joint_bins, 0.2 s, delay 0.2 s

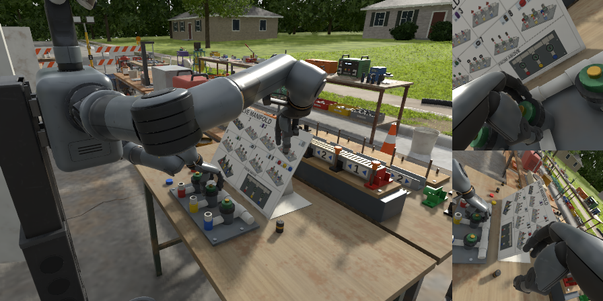R joints 26 97 -16 106 123 -67 -39, 519 -362 369, 0 0 -100, 54 84 0, 46, tips 17 16 124, 26 78 125, 6 78 125, -13 40 67. L joints 20 13 -65 103 -13 -90 78, 450 -51 86, 0 0 -100, -99 -13 0, 54, tips 18 -12 124, 27 -82 125, 6 -84 125, -13 -40 66. Torso joints 769. Base. Camera -14 -903 665, 49 78 -39, 85 -53 0

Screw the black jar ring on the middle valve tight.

128 128 128 128 128 128 128 121 128 128 128 128 128 128 128 128 128 128 128 128 145 158 124 140 180 174 65 95 128 124 126 128 132 127 128 131 127 128 128 127 128 128 128 128
